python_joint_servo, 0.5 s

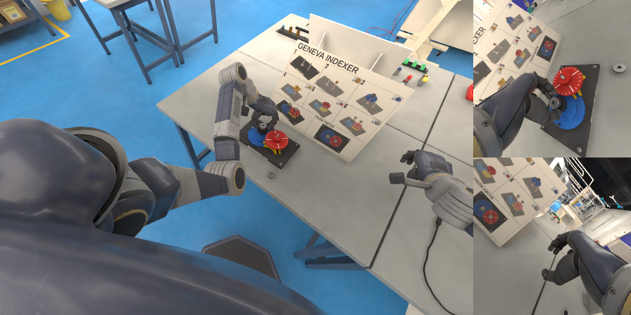R joints 71 85 -118 103 9 -35 82, 550 -328 136, 34 -9 -94, 94 2 34, 43, tips 15 18 124, 24 76 125, 6 76 125, -10 40 66, -22 39 60. L joints -17 43 38 69 11 -97 -75, 568 139 87, 0 0 -100, -46 89 0, 31, tips 14 -23 124, 24 -70 125, 6 -70 125, -10 -40 60, -22 -41 54. Torso joints 596. Camera 94 27 660, 45 22 -87, 43 -90 0
right.servo_j([1.246, 1.486, -2.052, 1.796, 0.164, -0.611, 1.439])
right.gripper.move(0.043)
right.move_thumb(0.015, 0.018, 0.124)
right.move_index(0.024, 0.076, 0.125)
right.move_middle(0.006, 0.076, 0.125)
right.move_ring(-0.010, 0.040, 0.066)
right.move_little(-0.022, 0.039, 0.060)
left.servo_j([-0.292, 0.746, 0.664, 1.213, 0.198, -1.689, -1.316])
left.gripper.move(0.031)
left.move_thumb(0.014, -0.023, 0.124)
left.move_index(0.024, -0.070, 0.125)
left.move_middle(0.006, -0.070, 0.125)
left.move_ring(-0.010, -0.040, 0.060)
left.move_little(-0.022, -0.041, 0.054)
torso.move(0.596)

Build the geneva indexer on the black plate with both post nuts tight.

right.servo_j([1.244, 1.482, -2.053, 1.791, 0.161, -0.610, 1.439])
right.move_thumb(0.016, 0.019, 0.124)
right.move_little(-0.021, 0.039, 0.060)
left.servo_j([-0.683, 0.559, 0.794, 1.535, -0.264, -1.296, -0.237])
left.gripper.move(0.032)
left.move_thumb(0.015, -0.023, 0.124)
left.move_middle(0.007, -0.071, 0.125)
left.move_ring(-0.010, -0.040, 0.065)
left.move_little(-0.021, -0.040, 0.058)
